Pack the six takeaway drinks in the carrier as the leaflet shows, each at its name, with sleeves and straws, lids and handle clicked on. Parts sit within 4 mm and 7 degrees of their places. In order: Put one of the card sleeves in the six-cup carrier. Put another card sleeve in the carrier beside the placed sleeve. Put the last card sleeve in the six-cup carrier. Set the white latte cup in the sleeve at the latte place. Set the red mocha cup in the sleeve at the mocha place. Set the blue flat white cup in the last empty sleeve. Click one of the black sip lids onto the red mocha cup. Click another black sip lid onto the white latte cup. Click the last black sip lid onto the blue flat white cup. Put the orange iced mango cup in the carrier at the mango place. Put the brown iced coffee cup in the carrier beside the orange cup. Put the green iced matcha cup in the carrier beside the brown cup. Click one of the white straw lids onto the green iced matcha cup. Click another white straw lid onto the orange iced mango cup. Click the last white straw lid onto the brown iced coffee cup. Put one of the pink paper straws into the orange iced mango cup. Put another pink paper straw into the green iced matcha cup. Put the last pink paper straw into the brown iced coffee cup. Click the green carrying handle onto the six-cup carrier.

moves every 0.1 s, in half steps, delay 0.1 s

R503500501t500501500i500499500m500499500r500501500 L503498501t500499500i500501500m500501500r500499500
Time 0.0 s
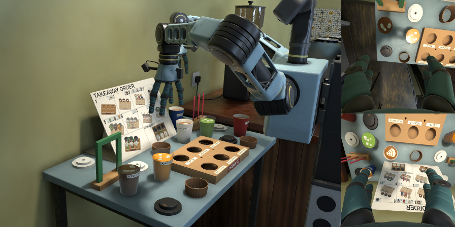C518 R510572626500600500454500411112t519434631i519566631m481566631r481434631e585530636 L501578518500600500545500589112t519566631i519434631m481434631r481566631e539520451

R514508503498496501500t500512500i500488500m500488500r500512500 L510510501506500498500t500488500i500512500m500512500r500488500
R530520507498488504500 L522530500518500498500
R555540512497478509500t500511500i500489500m500489500r500511500 L540560500534500494500t500489500i500511500m500511500r500489500
R582558516496466512500t500503501i500494501m500494501r500506501 L559588500551500491500t500496500i500507501m500507501r500493501
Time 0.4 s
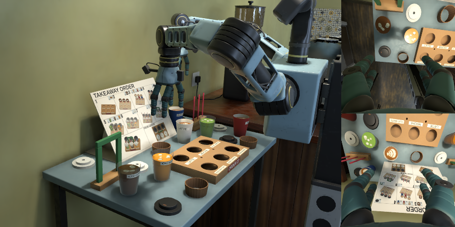C518 R512574627499600499457499410095t519445631i519556632m481556632r481444632e587530638 L502580519501600505545495589095t519555631i519444631m481444631r481556631e539521450

R597572518495458515500t500515501i500476501m500476501r500524501 L568604509560500490500t500484501i500525501m500525501r500475501
R605576518495456515500t500505500i500492501m500492501r500508501 L567608526557502489500t500495501i500508501m500508501r500492501
R599576517495458515500t500497499i500504499m500504499r500496499 L557596544549504492500t500502500i500497499m500497499r500503499e502762473
R586566518496464512500t500493499i500510498m500510498r500490498 L536574555t500507499e492662505
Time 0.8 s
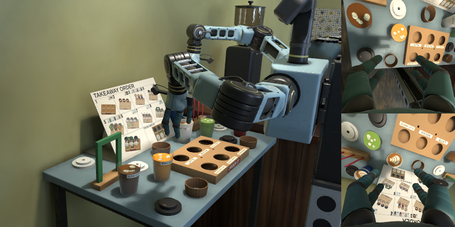C518 R526585629491600496478494403071t519455632i519542633m481542633r481458633e602534652 L512596520506593535544466583071t519545632i519459633m481459633r481541633e540552433

R573558517498468511500t500496499i500508498m500508498r500492498 L516554558515500497500e478602533
R566550514498472508500 L504536562503500501500e457576552
R567550512499472510500 L497532569498500501500
R581562514500466512500 L484530594489502502500
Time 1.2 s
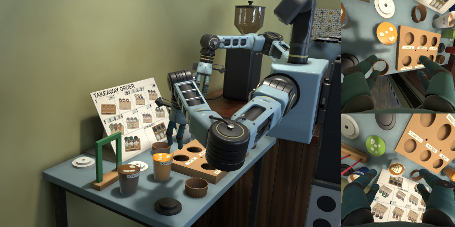C518 R538595632486599493497492400087t519449631i519551631m481551631r481449631e617541660 L515606530508590544544458579086t519551631i519449632m481449632r481551632e537576436

R598576520501458516500 L474532622480502506500
R613586524500452519500 L467530645473502506500
R619592526501452521500 L467530655469504508500e414528703
R617588522504452521500 L467530655468502509500e430488690
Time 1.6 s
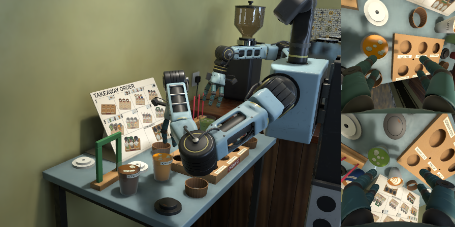C518 R553607635479597489520493402087t519449631i519552631m481552631r481448631e635551663 L510611549507594534546466582087t519551631i519449631m481449632r481551632e523591458

R607582519506456520500 L464530651469502511500
R587564513505464516500 L461532649470502510500
R565548508504474509500 L460532648472502508500
R538528504502484506500 L459532643472502508500
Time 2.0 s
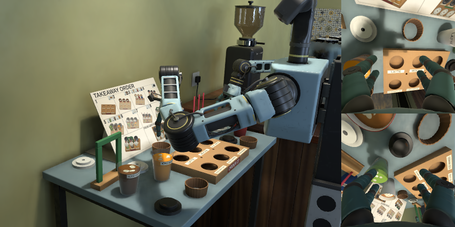C518 R569619639470594485543499410087t519449631i519552631m481552631r481448631e659564657 L504616573504599517548483586087t519551631i519449631m481449632r481551632e513589489

L463530634474500507500
L471524609480500506500
L480518580487500506500
L489512543
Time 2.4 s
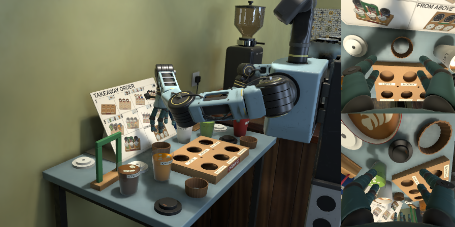C518 R572622639469594484547500412087t519449631i519552631m481552631r481448631e666567654 L498621594501600501549498587087t519551631i519449631m481449632r481551632e516580518

L495506518499500503500
hold
hold
hold
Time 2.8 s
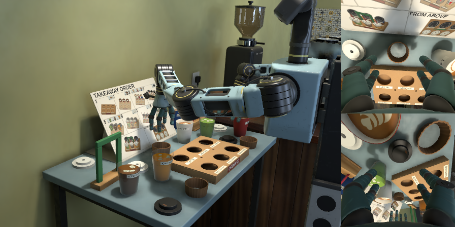C518 R572622639470594484547500412087t519449631i519552631m481552631r481448631e665567654 L496622598500600500550500587087t519551631i519449631m481449632r481551632e520577526

hold
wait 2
R502498496 L503498493
hold
hold
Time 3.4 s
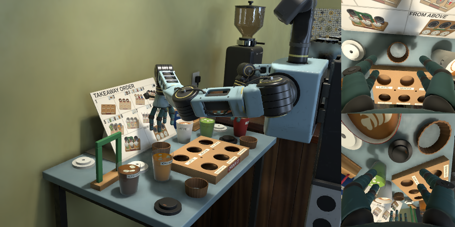C518 R572622639470594484547500412087t519449631i519552631m481552631r481448631e666567654 L497622598500600500549500587087t519551631i519449631m481449632r481551632e520577525

hold
R501498497 L502502496
L502520496
L502544496
L501576497
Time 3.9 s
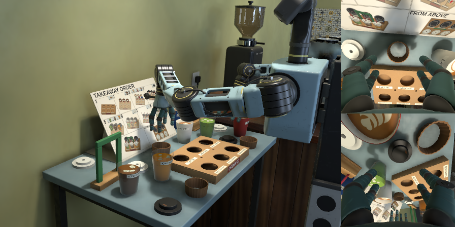C518 R573622639470594484547500412087t519449631i519552631m481552631r481448631e666567654 L497623598500600500549500587087t519551631i519449631m481449632r481551632e519578525

L502598499
L502606499
L502596499
L502574496
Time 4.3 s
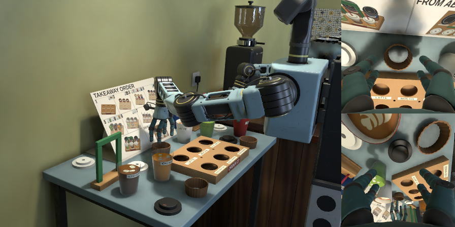C518 R572622639470594484547500412087t519449631i519552631m481552631r481448631e666567654 L497636598500600500549500587087t519551631i519449631m481449632r481551632e521583525

L502552496
L502530496
hold
L501504497
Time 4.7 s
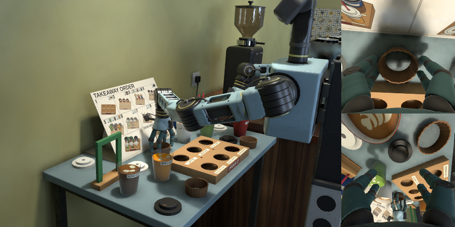C518 R572622639470594484547500412087t519449631i519552631m481552631r481448631e666567654 L497647598500600500549500587087t519551631i519449631m481449632r481551632e523587526

hold
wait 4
L501496497
hold
hold
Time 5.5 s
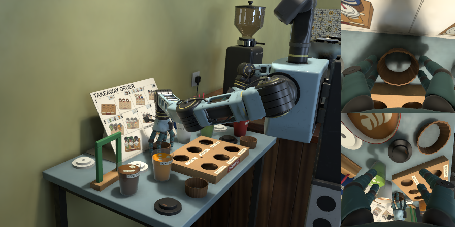C518 R572622639470594484547500412087t519449631i519552631m481552631r481448631e666567654 L497647598500600500549500587087t519551631i519449631m481449632r481551632e523587526

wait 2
Lt500489500i500511500m500511500r500489500
hold
Lt500489500i500510500m500510500r500490500
Lt500490499i500510499m500510499r500490499
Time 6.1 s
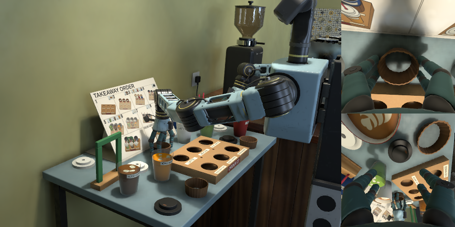C518 R572622639470594484547500412087t519449631i519552631m481552631r481448631e666567654 L497647598500600500549500587072t519543631i519455632m481455632r481545632e523587526

Lt500499500i500502500m500502500r500498500
Lt500497500i500506500m500505500r500496500
L502490499
L503470498t500494500i500508500m500507500r500494500
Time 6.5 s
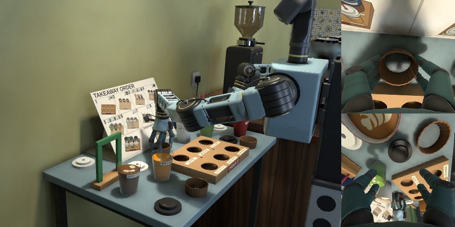C518 R572622639470594484547500412087t519449631i519552631m481552631r481448631e666567654 L497647598500600500549500587064t519540631i519459631m481460631r481540631e523587526

L511450495
L530434490e486496483
L558436484
L589448476
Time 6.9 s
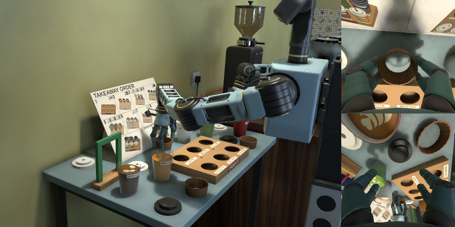C518 R572622639470594484547500412087t519449631i519552631m481552631r481448631e666567654 L499640598500600500550500587062t519538631i519460632m481461632r481538632e522585524

L616466470
L630482466
L627490468
L612498471e500514486
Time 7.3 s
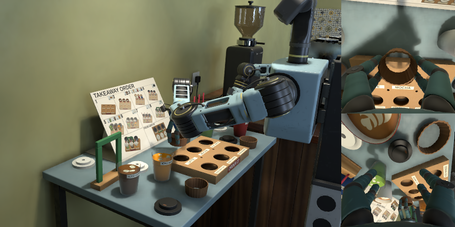C518 R573622639470594484547500412087t519449631i519552631m481552631r481448631e666567654 L517634594499600501549500587061t519538631i519461632m481462632r481538632e520589518

L587504477e500506493
L558510484
L531512489
hold
